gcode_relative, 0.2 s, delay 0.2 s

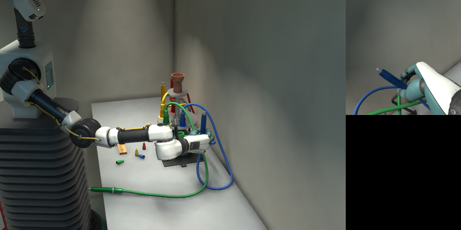R 743 -180 245, 22 97 -12, 97 -22 -5, 14, tips 15 30 124, 24 59 126, 7 60 125, -10 42 56, -22 42 51. Base. Camera 633 -1405 922, -1 90 -44, 100 2 1

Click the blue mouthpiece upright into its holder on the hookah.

G91 G1 X0.4 Y0.2 Z-3.6 A0.0 B0.0 C0.0 S0.5
M100 (thumb) 1.6 4.2 -2.6
M100 (index) -0.5 -3.1 -1.3
M100 (middle) -0.4 -2.4 -1.3
